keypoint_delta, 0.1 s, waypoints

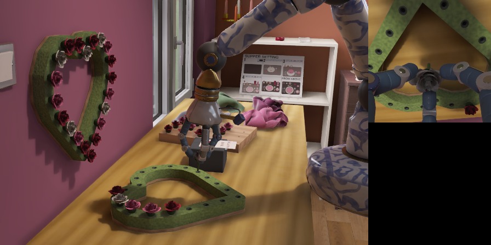R 44 388 1095, -9 100 4, -79 -4 -62, 30, tips 0 -24 146, 19 11 145, -19 11 145. Base. Camera 529, 0 27 96, 100 -1 0

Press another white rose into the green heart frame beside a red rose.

R493501468488499489510500509t500504499i496498499m505498498 B500500500
